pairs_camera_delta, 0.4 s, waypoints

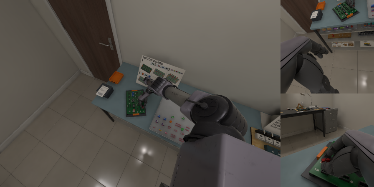R 28 123 943, 4 94 35, -96 13 -25, 0, tips 17 45 123, 22 60 127, 5 40 119, -12 42 57, -28 39 52. L -290 487 373, 18 63 75, 14 74 -66, 96, tips 15 12 123, 26 -105 124, 5 -106 125, -16 -106 122, -40 -102 103. Base. Head -64 60. Camera 936, 0 -50 -87

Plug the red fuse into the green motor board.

R: position x=+0 y=+0 z=+0 grip=+1 thumb thumb_x=+1 thumb_y=+1 thumb_z=+0 index index_x=-1 index_y=-10 index_z=-3 middle middle_x=+0 middle_y=+6 middle_z=+3 ring ring_x=+0 ring_y=+0 ring_z=+0 little little_x=+0 little_y=+0 little_z=+0 | L: thumb thumb_x=+0 thumb_y=+0 thumb_z=+0 middle middle_x=+0 middle_y=+0 middle_z=+0 | base forward=-6 left=+4 turn_left=-1.3
